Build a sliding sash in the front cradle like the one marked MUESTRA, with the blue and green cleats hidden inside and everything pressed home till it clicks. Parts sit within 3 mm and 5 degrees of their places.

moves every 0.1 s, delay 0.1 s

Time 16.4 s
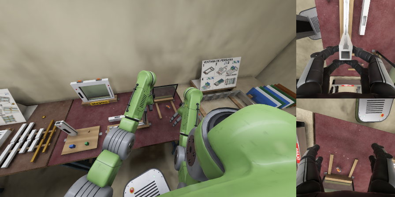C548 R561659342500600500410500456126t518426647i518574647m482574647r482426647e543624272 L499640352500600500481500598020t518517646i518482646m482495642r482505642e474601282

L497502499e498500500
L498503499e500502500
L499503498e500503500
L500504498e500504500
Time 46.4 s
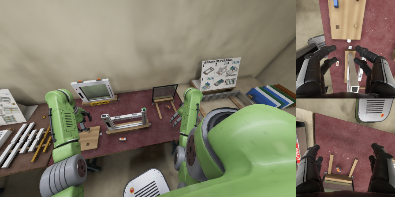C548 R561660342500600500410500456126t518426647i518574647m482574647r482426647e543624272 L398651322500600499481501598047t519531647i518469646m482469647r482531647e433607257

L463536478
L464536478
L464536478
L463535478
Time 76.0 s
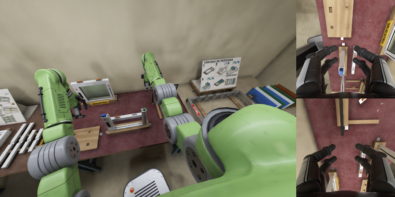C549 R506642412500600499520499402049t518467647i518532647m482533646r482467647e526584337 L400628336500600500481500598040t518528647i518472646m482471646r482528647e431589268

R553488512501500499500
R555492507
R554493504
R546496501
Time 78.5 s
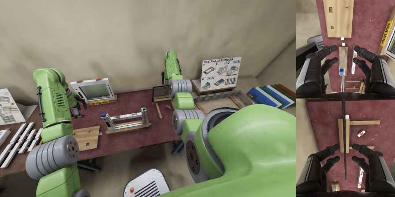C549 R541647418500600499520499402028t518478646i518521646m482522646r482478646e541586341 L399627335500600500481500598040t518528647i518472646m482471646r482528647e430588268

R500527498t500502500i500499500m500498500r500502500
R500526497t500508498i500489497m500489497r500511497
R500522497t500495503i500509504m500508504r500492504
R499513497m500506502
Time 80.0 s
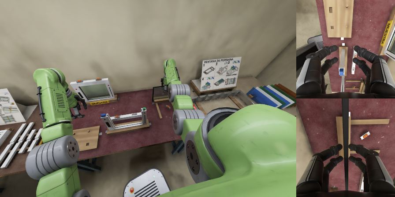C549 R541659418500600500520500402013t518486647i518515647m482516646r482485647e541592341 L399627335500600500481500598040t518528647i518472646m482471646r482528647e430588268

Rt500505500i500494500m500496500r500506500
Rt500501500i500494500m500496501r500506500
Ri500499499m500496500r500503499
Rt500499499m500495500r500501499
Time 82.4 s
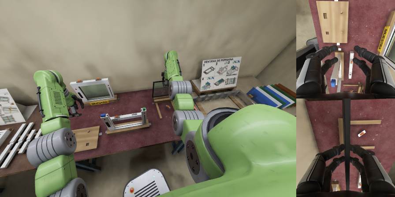C549 R538640417500600501520501402000t518493645i518508646m482508646r482493646e540585339 L385636344500600499481501598040t518528647i518472646m482471646r482528647e421590278

R452485481 L470517516
R451486482 L477512511
R450485481 L488505505
R451485481
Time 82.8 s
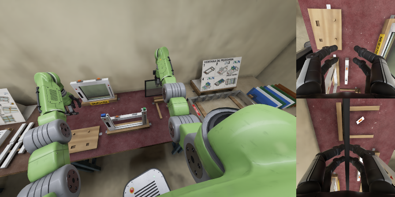C549 R518635410500600500520500402000t518493645i518508646m482508646r482493646e531586334 L376642349500600499481501598040t518528647i518472646m482471646r482528647e415589283

R451486480
R451486481
R451486482 L500499498
R451486483
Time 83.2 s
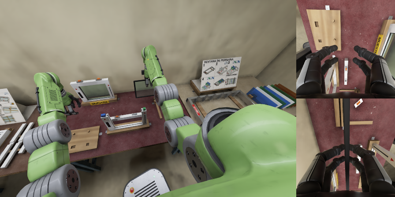C549 R497630404500600500520500402000t518493645i518508646m482508646r482493646e520585331 L375642350500600500481500598040t518528647i518472646m482471646r482528647e415589283

R451487482
R452487482
R453486482500500500500
R455487482
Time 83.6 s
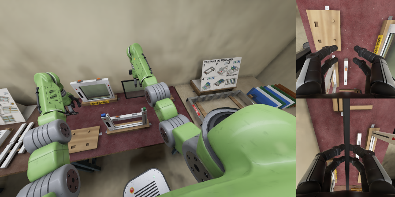C549 R479626398501600500520500402000t518493645i518508646m482508646r482493646e513582329 L375642350500600500481500598040t518528647i518472646m482471646r482528647e415589283

R463488485
R473490488
R486493493
hold
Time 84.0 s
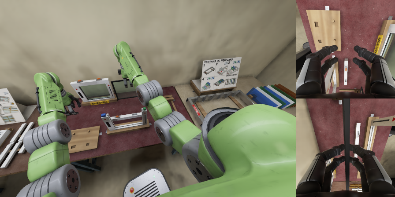C549 R465623393501600500520499402000t518493645i518508646m482508646r482493646e504579328 L375642350500600500481500598040t518528647i518472646m482471646r482528647e416589283

R502498498
hold
hold
hold
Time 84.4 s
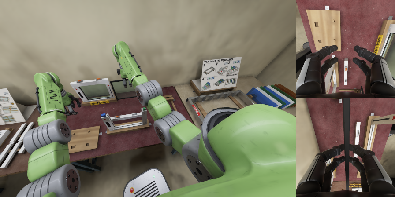C549 R464623392501600500520500402000t518493645i518508646m482508646r482493646e503579328 L375642350500600500481500598040t518528647i518472646m482471646r482528647e415589283

R502498498
R502499498 L502498498
hold
R502498498i500455464m500458467r500543466
L502499497
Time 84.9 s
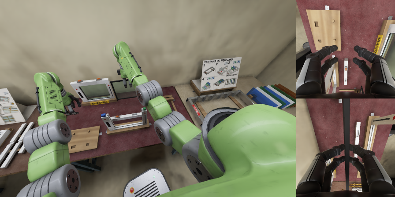C549 R464623392501600500520500402000t518493645i518508646m482508646r482493646e503579328 L376642350500600500481500598040t518528647i518472646m482471646r482528647e416589283

hold
R501495498e499493502 L501497498e499495502
R501488498e499487502 L501490498e498488503
R502480498e499480502 L501481498e499482503
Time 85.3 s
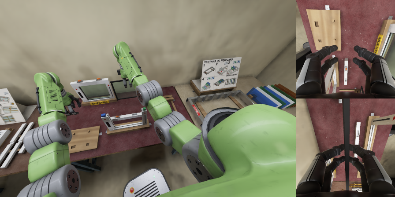C549 R465624393501600500520499402000t518493645i518508646m482508646r482493646e503578328 L376642350500600500481500598040t518528647i518472646m482471646r482528647e416589283

R502474497e499476502 L502475497e499478503
R502472497e499474503 L502473497e499475503
R501472498e498474503 L502474497e498474503
R501476498e499477503 L501478498e498476503
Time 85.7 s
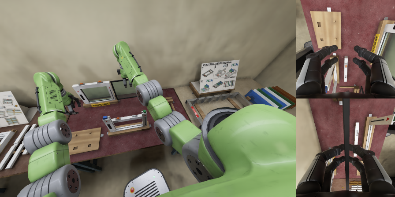C549 R465622393500600500520500402000t518493645i518508646m482508646r482493646e503577328 L376641350500600500481500598040t518528647i518472646m482471646r482528647e416588283

R501483498e499482502 L501485498e498481503
L501494498
hold
hold
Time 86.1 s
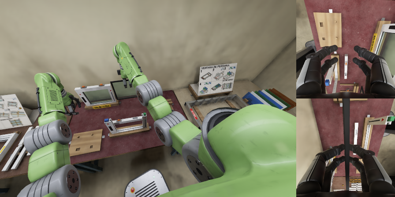C549 R464624393500600500520500402000t518493645i518508646m482508646r482493646e503579328 L376642350500600500481500598040t518528647i518472646m482471646r482528647e416590283

hold
hold
B498500500
B489498500
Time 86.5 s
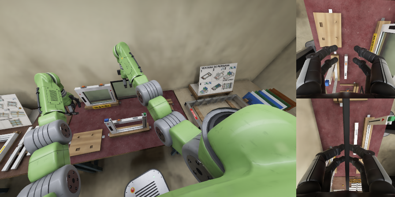C549 R465624393501600500520500402000t518493645i518508646m482508646r482493646e504579327 L376642349500600500481500598040t518528647i518472646m482471646r482528647e416590282

B474495500
B459492500
B449491499
B444490499
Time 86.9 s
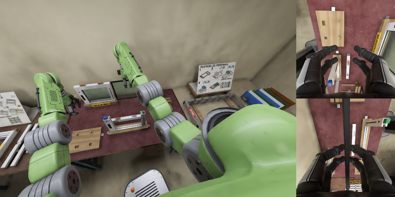C549 R466624391501600499520499402000t518493645i518508646m482508646r482493646e506579323 L377643348500600499481501598040t518528647i518472646m482471646r482528647e419590279

R506495493 B445490500
B453492500
B466494500
B483497500
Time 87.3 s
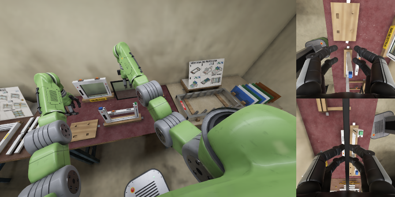C548 R464622394500600500520500402000t518493645i518508646m482508646r482493646e501579330 L375641351499600501481499598040t518528647i518472646m482471646r482528647e414590286

hold
hold
hold
hold
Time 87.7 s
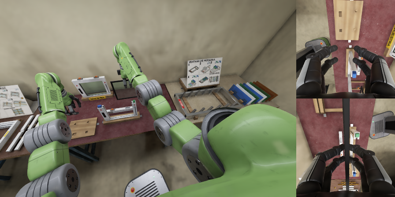C549 R464624393501600499520499402000t518493645i518508646m482508646r482493646e503579328 L375643350500600500481500598040t518528647i518472646m482471646r482528647e415589284

hold
hold
R503496496
hold
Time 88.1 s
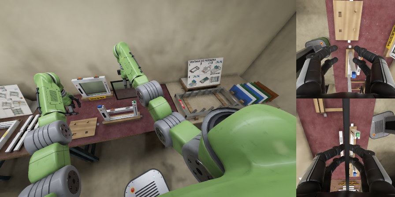C549 R465623392500600500520500402000t518493645i518508646m482508646r482493646e504579327 L376642349500600500481500598040t518528647i518472646m482471646r482528647e416590283

hold
hold
R493491492
R485482482
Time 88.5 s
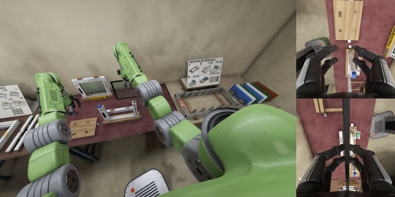C549 R465624392501600499520499402000t518493645i518507646m482508646r482493646e503578327 L376642349500600500481500598040t518528647i518472646m482471646r482528647e416590282

R476475474501500499500
R470475470
R465480468500501499500
R464486470500501499500
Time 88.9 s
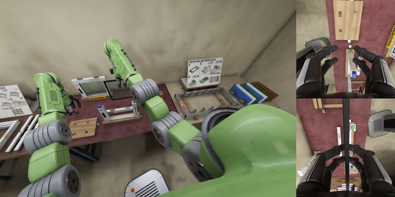C549 R455616384502600500520500402000t518493645i518508646m482508646r482493646e498574323 L376642349500600500481500598040t518528647i518472646m482471646r482528647e415590283

R470493475
R479496481
R491498489500500500500
hold
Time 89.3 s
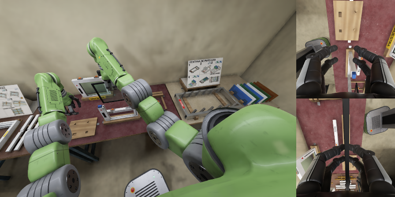C549 R441613374503600500519500402000t518493645i518508646m482508646r482493646e491571318 L376642350500600500481500598040t518528647i518472646m482471646r482528647e416590283

hold
hold
hold
hold
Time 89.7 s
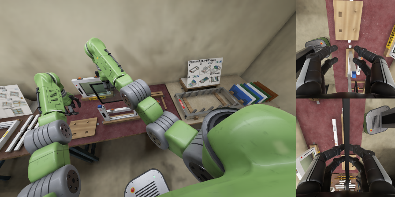C549 R441613374503600500519500402000t518493645i518508646m482508646r482493646e490571318 L376642350500600500481500598040t518528647i518472646m482471646r482528647e416590283

hold
R502500497499500500500
R502502497498500499500i500455463m500458468r500543467
R502503497497500499500
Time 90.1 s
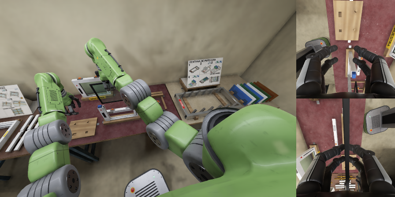C549 R441613373503600500519499402000t518493645i518508646m482508646r482493646e491571318 L376642350500600500481500598040t518528647i518472646m482471646r482528647e416590283

R502503498497500500500
R502503498
R502504498500500500500
R502504497
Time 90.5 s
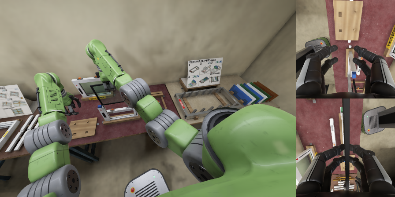C549 R441616373504600496519495402000t518493645i518507646m482508646r482493646e490571320 L376642350500600500481500598040t518528647i518472646m482471646r482528647e416590283

R503503497
R503503498
R502503498
R502504498
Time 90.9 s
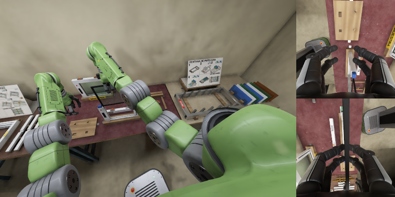C549 R441618373504600496519496402000t518493645i518507646m482508646r482493646e490573320 L376642350500600500481500598040t518528647i518472646m482471646r482528647e416590283

R500501498
R500500498
R501500498500500501500
R504503498500500502500
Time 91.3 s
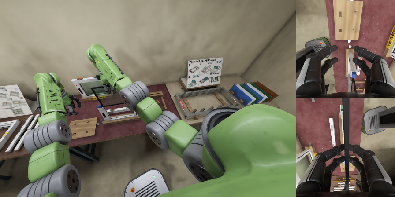C549 R440620373504600496519495402000t518493645i518507646m482508646r482493646e489575320 L376642350500600500481500598040t518528647i518472646m482471646r482528647e416590283

R505503498500500502500
R504503498
R504503498500500502500
R504503499
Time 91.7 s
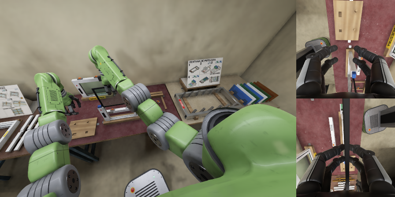C549 R440622373503600496519496402000t518493645i518507646m482508646r482493646e490577319 L376642350500600500481500598040t518528647i518472646m482471646r482528647e416590283

R504503499
R503502498
hold
R502498498
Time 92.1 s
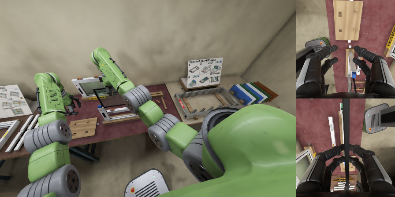C549 R441625373501600496519496402000t518493645i518507646m482508646r482493646e491580319 L376642350500600500481500598040t518528647i518472646m482471646r482528647e416590283

hold
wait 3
R503498498
hold
hold
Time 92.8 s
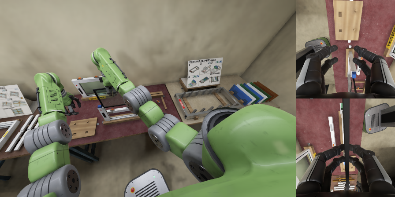C549 R441625373501600496519496402000t518493645i518507646m482508646r482493646e492580319 L376642350500600500481500598040t518528647i518472646m482471646r482528647e416590283

hold
R502505498
R502515498
R502525498
